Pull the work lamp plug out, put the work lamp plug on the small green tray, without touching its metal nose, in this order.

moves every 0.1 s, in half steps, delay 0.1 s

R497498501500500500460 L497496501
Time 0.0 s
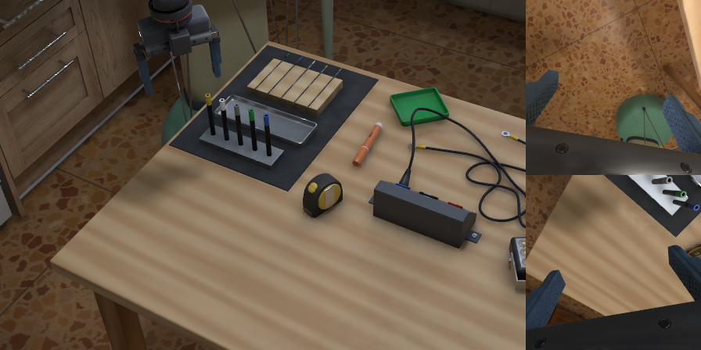C544 R451728544500600500595500532110e343689609 L630729619500600500405500468110e652690744

R510500498500504500460 L497496501
R530502495503508499460
R552506492505514498460
R570510488505520498460
R585514485507524499472
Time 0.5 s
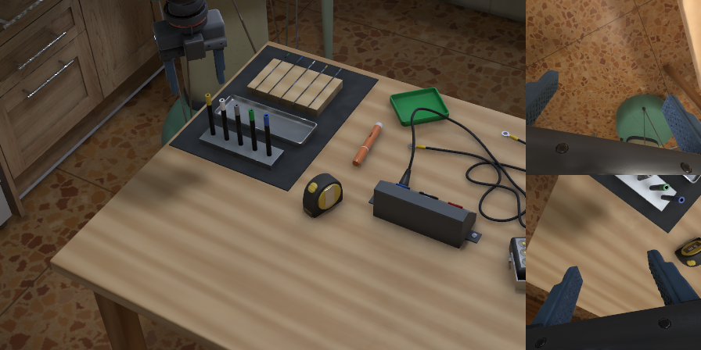C544 R460729542500600503597499524070e349689606 L630729619500600500405500468110e652690744

R592516481507526499500
R598518482507526499500
R598520482508526498500
R595520483506526497500
R597520484505528498500
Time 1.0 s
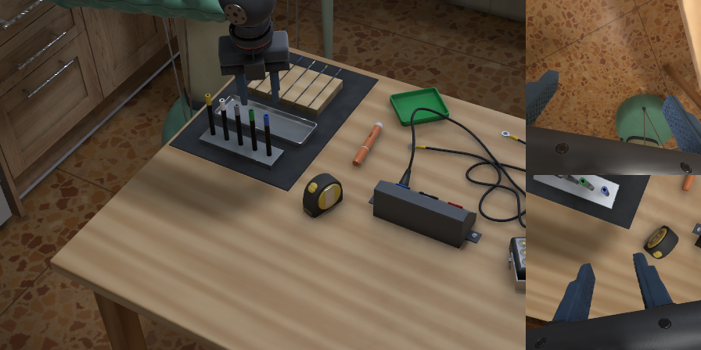C544 R487735536503599511600498499042e374692598 L630729619500600500405500468110e652690744

R596522481507528499500
R596524481508526498500
R597528484506528497500
R597530484505528498500
R594532485507528499500
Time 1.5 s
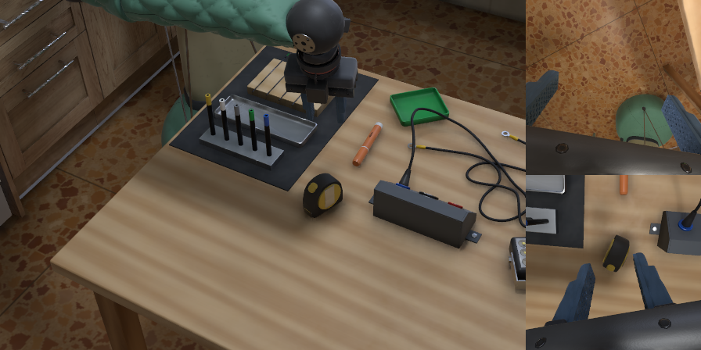C544 R514743531507598517596498472042e402696594 L630729619500600500405500468110e652690744

R594536485508528498500
R586540487506526497500
R574544490505522498500
R558544493503518499500
R545544497501510498500
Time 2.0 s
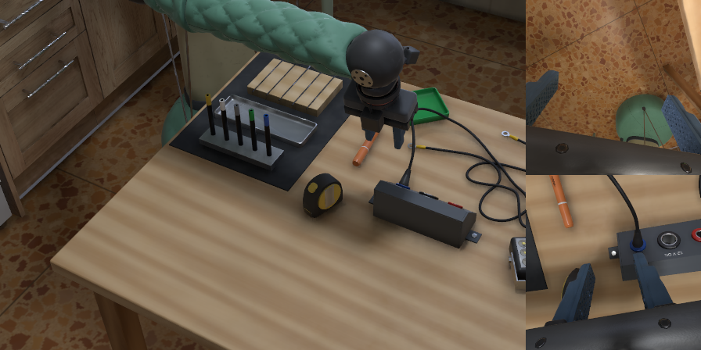C544 R539754527512597523587500450042e431701597 L630729619500600500405500468110e652690744

R525538500498504499500
R512532502
R503520504
hold
hold
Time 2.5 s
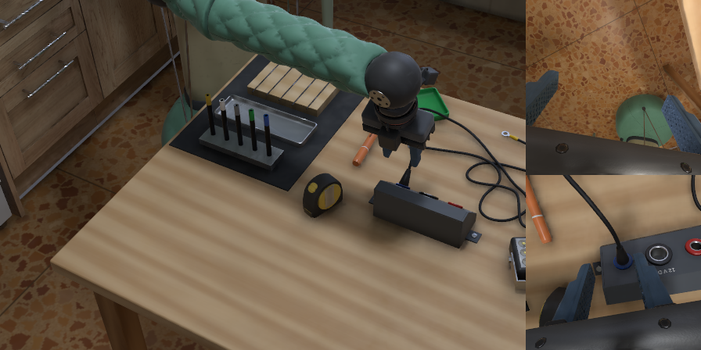C544 R544763527513597522585500448042e441705600 L630729619500600500405500468110e652690744

R498498504501500498480
R503510504504500497500
R507526504505502496500
R508538506507502495500
R506544506507502495500
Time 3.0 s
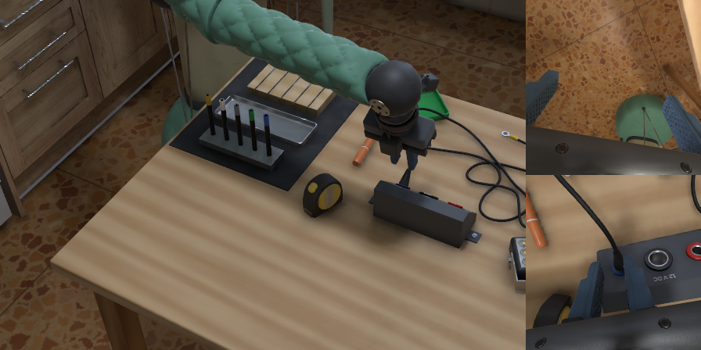C544 R546767527516596525585500447022e443707601 L630729619500600500405500468110e652690744

R503538504506502497500
R496528503505500496500
R495520504
R492512502
R495504502
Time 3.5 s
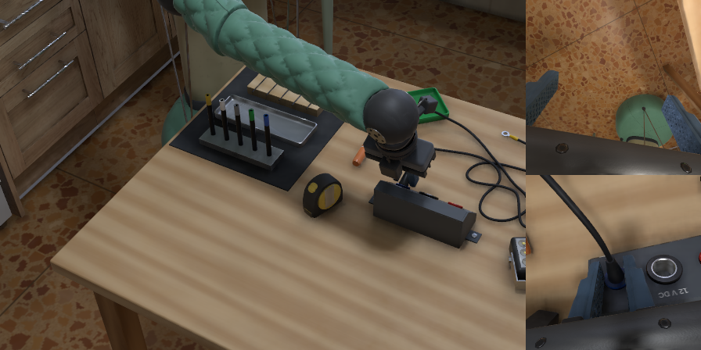C544 R547777527519594529585500447022e448713603 L630729619500600500405500468110e652690743

hold
hold
hold
R495498504
R495498504500502500478
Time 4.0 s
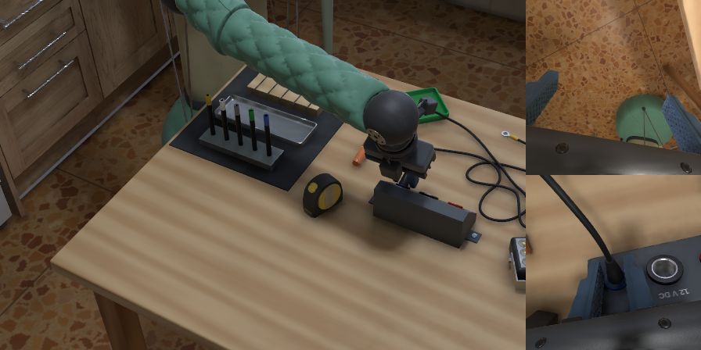C544 R547777527519594529585500447022e449713604 L630729619500600500405500468110e652690743

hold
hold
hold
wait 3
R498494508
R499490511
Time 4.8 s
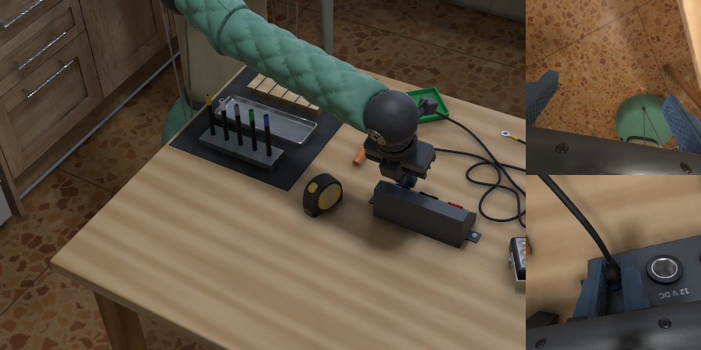C544 R547777527519594529584500446016e449713604 L630729619500600500405500468110e652690743

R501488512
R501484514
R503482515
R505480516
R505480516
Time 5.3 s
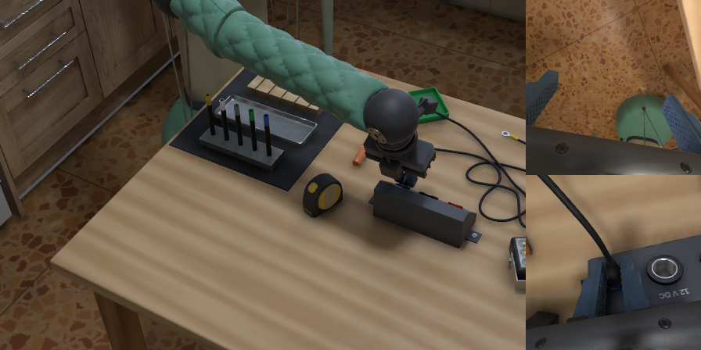C544 R547777527519594528584500446016e446713603 L630729619500600500405500468110e652690744

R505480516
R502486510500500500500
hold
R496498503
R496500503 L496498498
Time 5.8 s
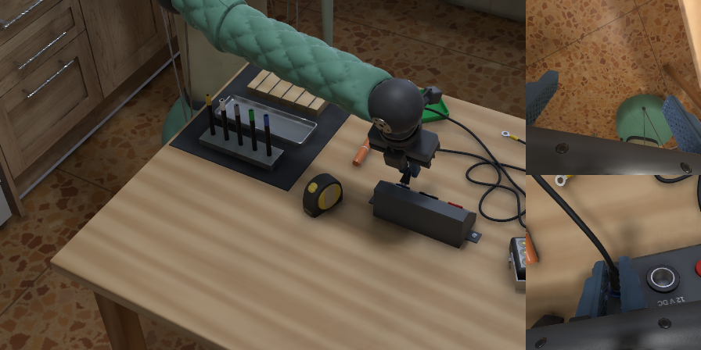C544 R549774530518594529584500446012e447712603 L630729620500600500405500468110e652690744

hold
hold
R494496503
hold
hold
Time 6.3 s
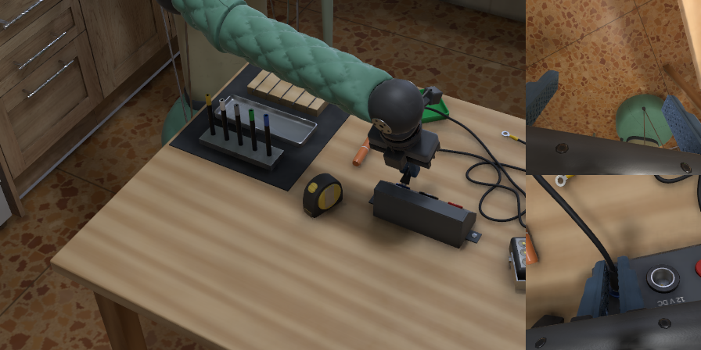C544 R549774530519594529584500446011e447712603 L630729619500600500405500468110e652690743

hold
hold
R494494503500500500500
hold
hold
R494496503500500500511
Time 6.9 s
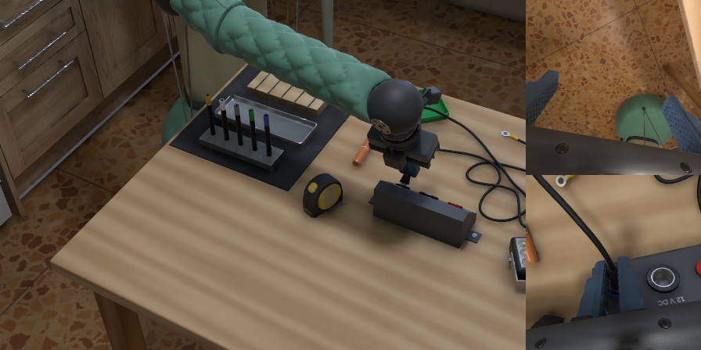C544 R549774530519594529584500446011e446712603 L630729619500600500405500468110e652690744

hold
hold
hold
R495498504
R492506498497500501500 L497496501
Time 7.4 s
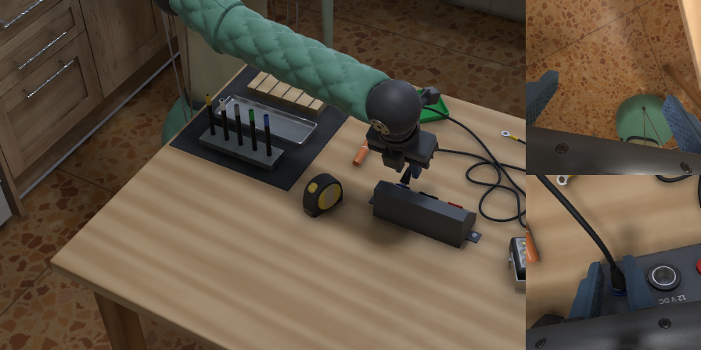C544 R548774529519594530584500446022e446712603 L630729619500600500405500468110e652690744

R489512492
R489512492
R491508495
R494502499
hold
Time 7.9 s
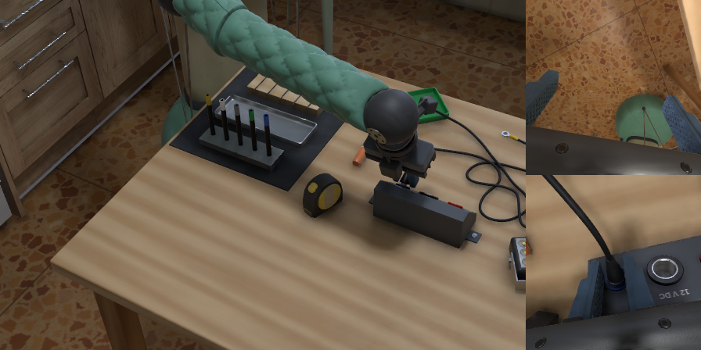C544 R547777527519594529584500446022e448713603 L630729619500600500405500468110e652690744

R494496503
R494496503497500501478
hold
hold
hold
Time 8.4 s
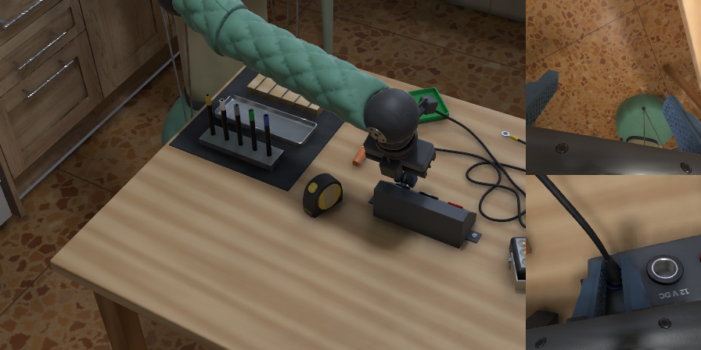C544 R547777527518594528585500447016e447713603 L630729619500600500405500468110e652690743

R495498504500500500500
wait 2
R495496504
R497494505
R498492508
R500490509
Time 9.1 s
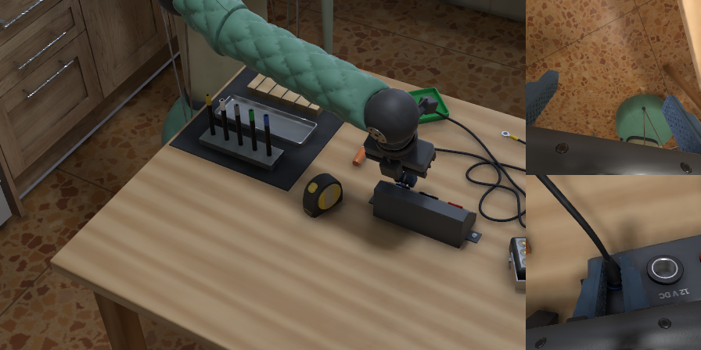C544 R547777527518594528585500447016e448713603 L630729619500600500405500468110e652690743

R499488511
R501484512
R501482514
R505480516502502501500
R505480516
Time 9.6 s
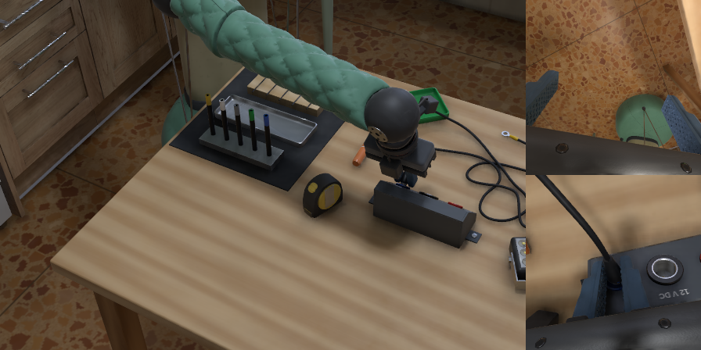C544 R547776528518594528584500446016e446712603 L630729619500600500405500468110e652690744

R502484513
R501488507
R500496504
hold
hold
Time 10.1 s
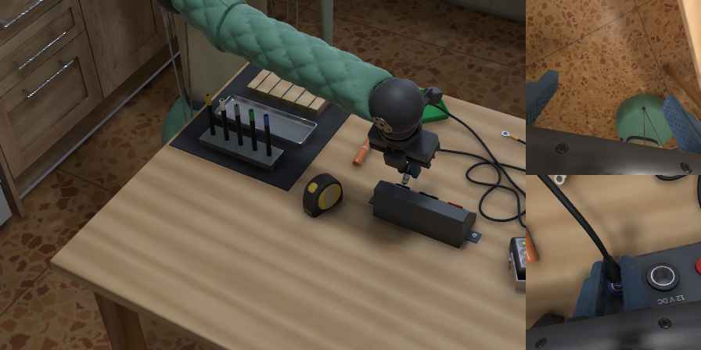C544 R549774529518594528584501446016e447712603 L630729619500600500405500468110e652690743

hold
hold
hold
hold
R502484513
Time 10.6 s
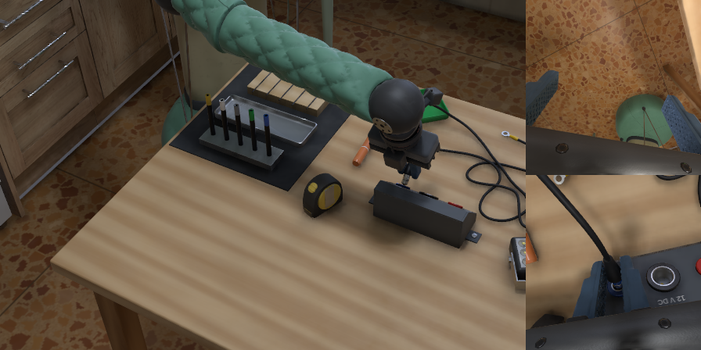C544 R548774529518594528584501446016e447712603 L630729619500600500405500468110e652690743

R510472524
R515456535497502501500
R518444543499506502500
R520432552498516504500
R522426560496528507500
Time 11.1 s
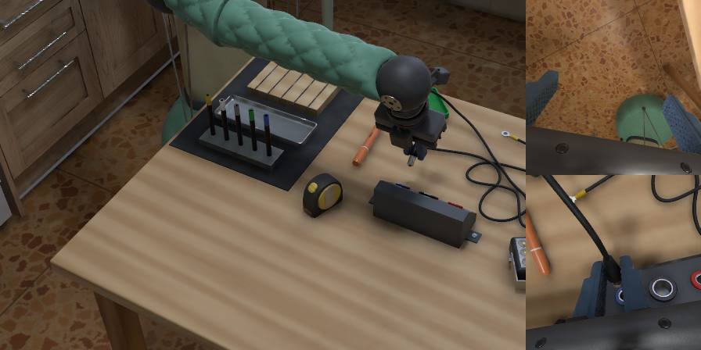C544 R552766536517595527583501444016e442709601 L630729619500600500405500468110e652690744

R516426563495532509500
R516430568495534509500
R513436573495534509500
R512446579495534509500
R509462584495534509500
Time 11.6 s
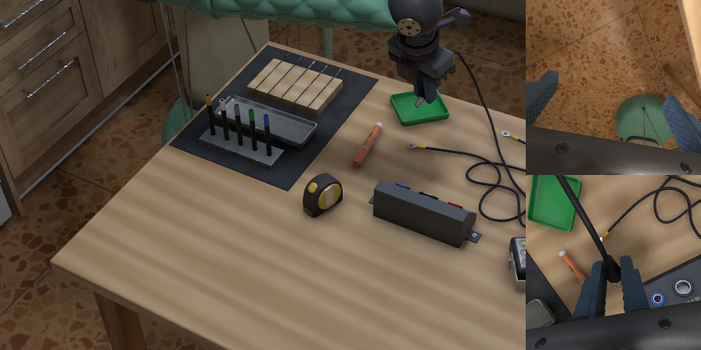C544 R558748554516597517562503422016e432700598 L630729619500600500405500468110e652690743

R510480592495534509500
R510506592495534509500
R509528584495534509500
R509552575495534509500
R507566563495532509500
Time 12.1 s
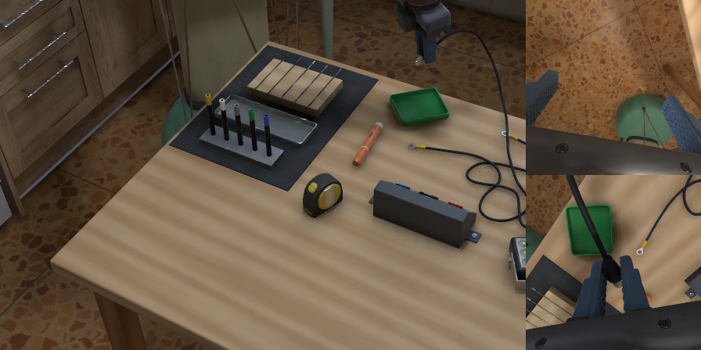C544 R561748579511599505530502405016e430698597 L630729619500600500405500468110e652690743

R505574550495532509500
R502576538496528507500
R502570526496516503500
R501558514
R497548510500500500500
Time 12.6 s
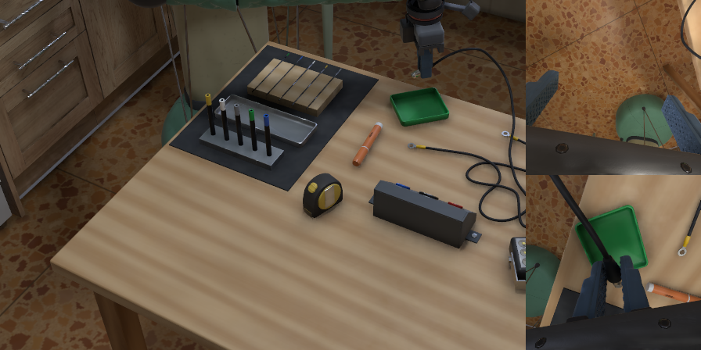C544 R563767590505600500508499400016e433704598 L630729619500600500405500468110e652690743

R497534505
R499516502
R499504502
hold
hold
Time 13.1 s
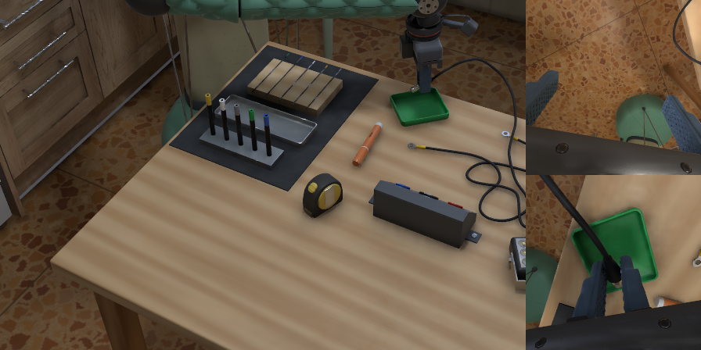C544 R563775591505600500508499400016e434709599 L630729619500600500405500468110e652690743

hold
hold
R495496502
R495494502
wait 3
R496514503500500509500
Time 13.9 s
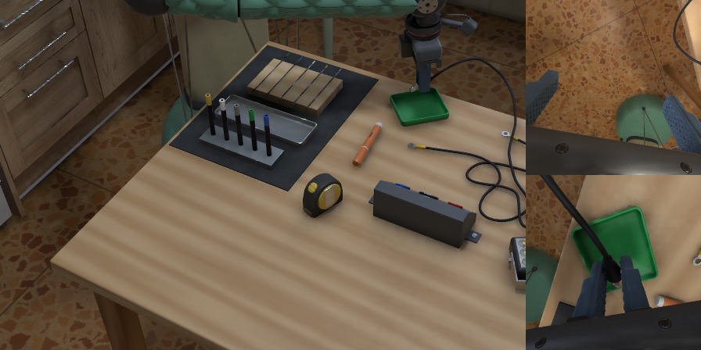C544 R563775591505600500508499400016e433709599 L630729619500600500405500468110e652690743

R494532503499500520500
R494540503499500522500
R493538501498500521500
R495528502498500512500
R495516502500500504500
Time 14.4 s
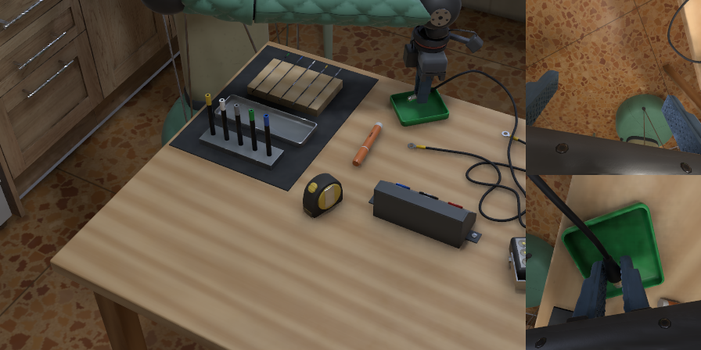C544 R562784591490600499508500400016e441710601 L630729619500600500405500468110e652690743

R495506502
hold
hold
hold
R499498502
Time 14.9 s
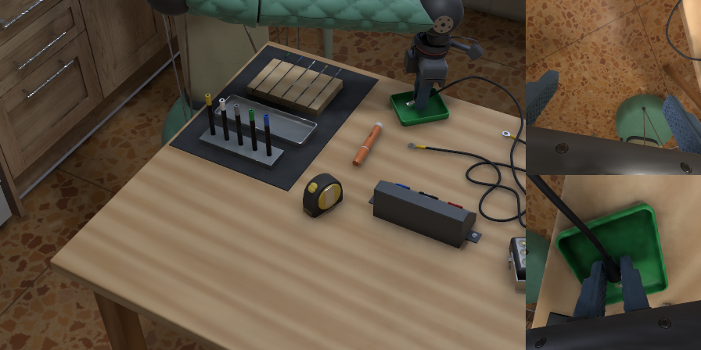C544 R561786591488599499508500400016e443711601 L630729619500600500405500468110e652690743

hold
R499498502
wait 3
R499496502500500500530
hold
hold
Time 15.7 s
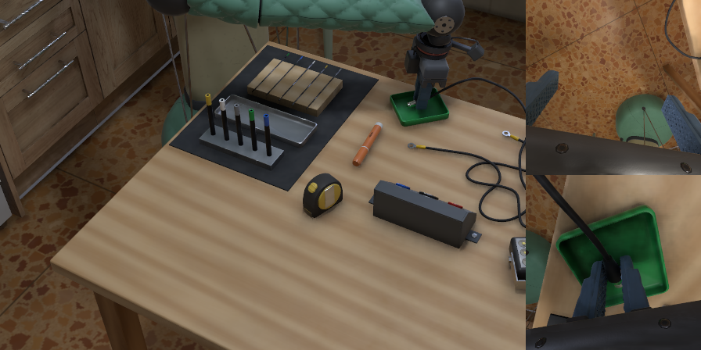C544 R562787591488599499508500400016e443711601 L630729619500600500405500468110e652690743

hold
hold
hold
R497494501
R497480501
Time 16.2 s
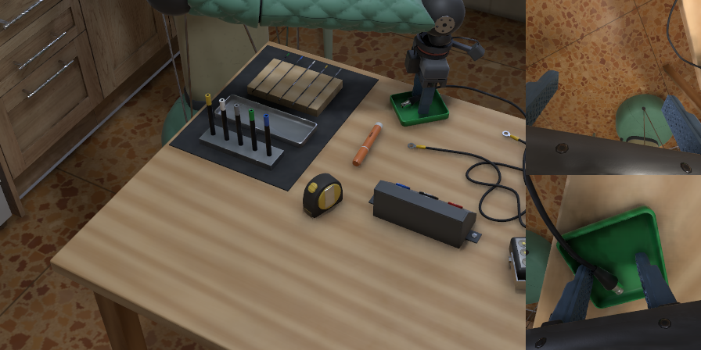C544 R562786591488599499508500400046e443711601 L630729619500600500405500468110e652690743

R496460503
R496438503
R497424501
R499420502
R499424502
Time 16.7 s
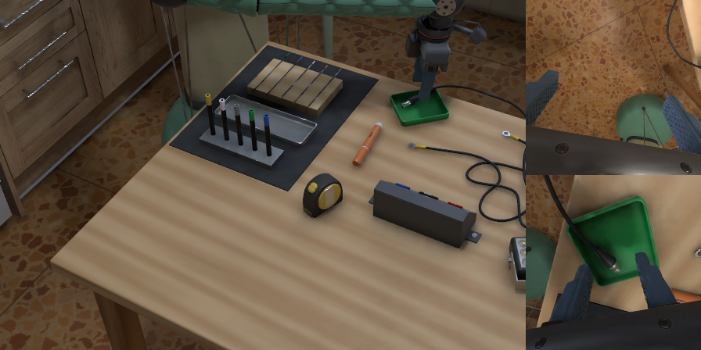C544 R562775591488599499508500400046e442705600 L630729619500600500405500468110e652690743

R497432501
R497440501
R496464503
hold
hold
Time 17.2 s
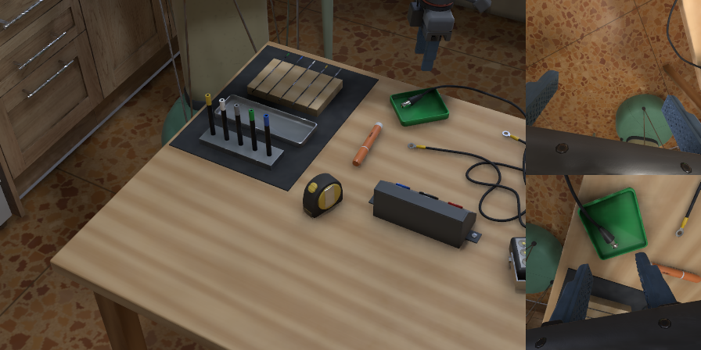C544 R562759591488599499508500400046e441696600 L630729619500600500405500468110e652690743

R497498501
hold
hold
hold
hold
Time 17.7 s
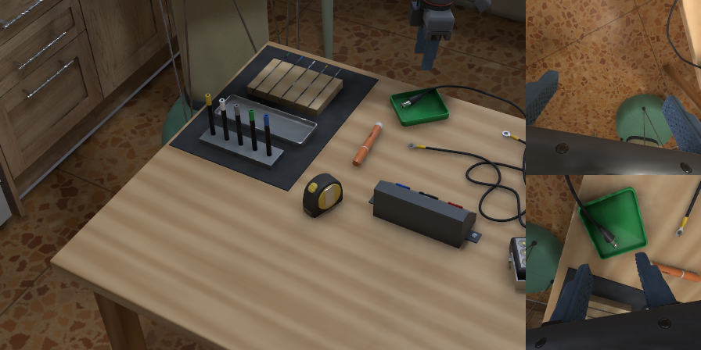C544 R562759591488599499508500400046e441697600 L630729619500600500405500468110e652690743

hold
hold
hold
hold
hold
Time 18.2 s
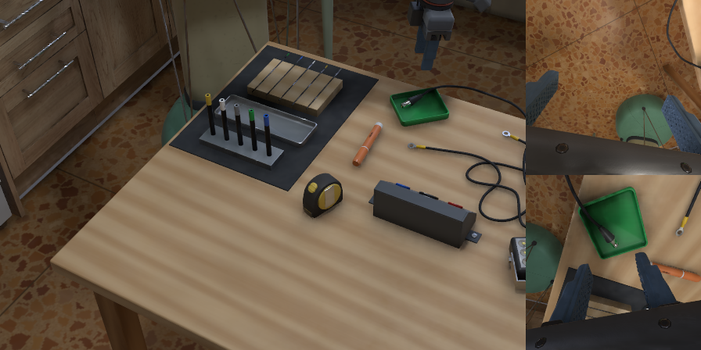C544 R562759591488599499508500400046e441697600 L630729619500600500405500468110e652690743

done
